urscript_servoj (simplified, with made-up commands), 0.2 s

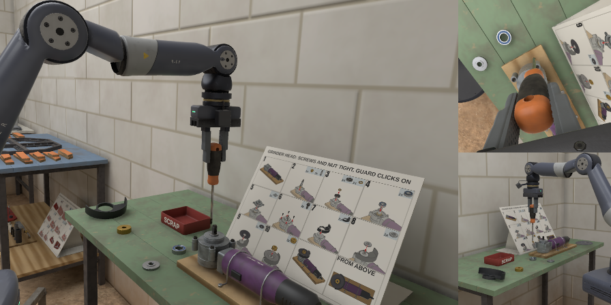R joints -17 39 48 0 93 96, 582 162 257, 1 -1 -100, 98 20 1, 31. Torso joints 453. Camera 348 -617 411, 32 93 -17, 95 -32 6
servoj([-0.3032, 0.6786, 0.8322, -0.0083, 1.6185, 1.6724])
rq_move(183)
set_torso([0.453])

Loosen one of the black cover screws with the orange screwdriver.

servoj([-0.2458, 0.6943, 0.7126, -0.0088, 1.7242, 1.9206])
rq_move(254)
